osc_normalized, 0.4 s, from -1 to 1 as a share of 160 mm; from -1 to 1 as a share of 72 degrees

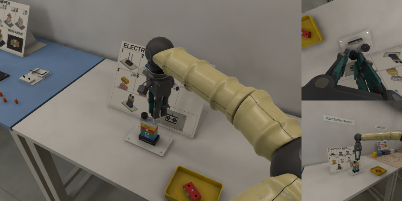R 753 -27 166, -1 0 -100, 51 86 0, 22. Base. Camera 200 -351 744, 65 41 -64, 54 -84 1

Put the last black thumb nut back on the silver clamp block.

[-0.003, -0.002, -0.071, 0.000, 0.000, 0.000, 0.99, 0.000, 0.000, 0.000]
